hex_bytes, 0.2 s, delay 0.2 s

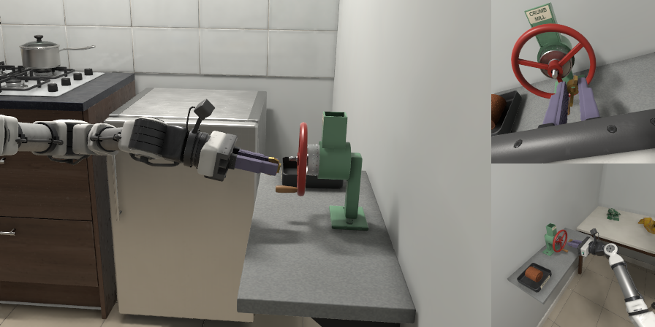R 49 313 888, 98 18 -12, -13 2 -99, 15. Base. Camera 421, 0 33 94, 100 -1 0

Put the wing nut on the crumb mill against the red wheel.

8227BB84680A8787E0FF3800800800
